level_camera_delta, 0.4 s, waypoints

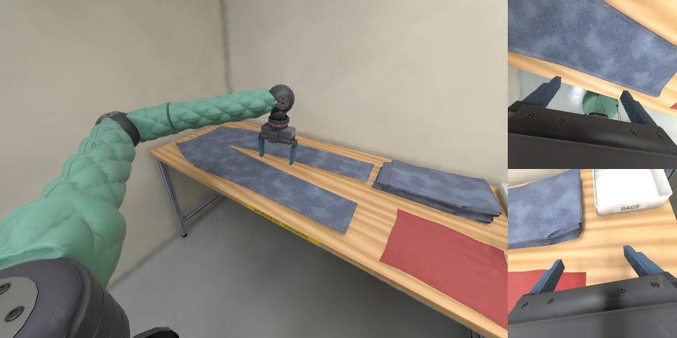R 806 430 345, 33 74 58, 87 0 -50, 110. L 81 359 624, 0 100 0, 87 0 -50, 110. Base. Head 30 33. Camera 1344, 0 55 83, 100 1 0

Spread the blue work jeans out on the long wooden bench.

R500421500 L501420499500500500500 B501501499
